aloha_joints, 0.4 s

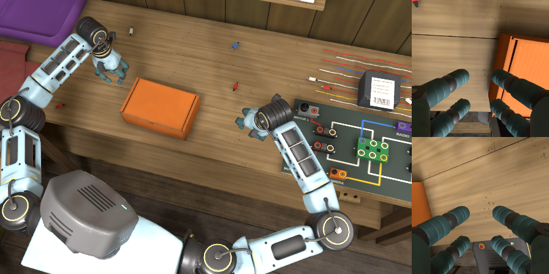R joints 76 64 -67 107 -91 80 -31, 512 -234 151, 25 27 -93, -26 -91 -34, 22, tips 19 -18 131, 19 20 131, -19 19 131, -19 -19 131. L joints 87 35 -75 63 -96 100 -60, 591 246 146, -1 -4 -100, 4 -100 4, 22, tips 18 19 131, 19 -19 131, -19 -19 131, -19 19 131. Torso joints 615. Base. Camera 11 -263 1181, 38 14 -91, 25 -97 -4
[1.516, 0.603, -1.314, 1.100, -1.675, 1.737, -1.044, 0.20, 0.018, 0.019, 0.131, 0.019, -0.019, 0.131, -0.019, -0.019, 0.131, -0.019, 0.019, 0.131, 1.318, 1.117, -1.167, 1.872, -1.592, 1.391, -0.532, 0.20, 0.019, -0.018, 0.131, 0.019, 0.020, 0.131, -0.019, 0.019, 0.131, -0.019, -0.019, 0.131, 0.615, 0.000, 0.000, 0.000]

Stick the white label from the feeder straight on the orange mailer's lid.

[1.532, 0.539, -1.350, 0.986, -1.713, 1.718, -1.417, 0.20, 0.018, 0.019, 0.131, 0.019, -0.019, 0.131, -0.019, -0.019, 0.131, -0.019, 0.018, 0.131, 1.178, 1.469, -1.114, 1.848, -1.530, 1.069, -0.507, 0.18, 0.019, -0.018, 0.131, 0.019, 0.018, 0.131, -0.019, 0.018, 0.131, -0.019, -0.018, 0.131, 0.615, 0.000, 0.000, 0.000]
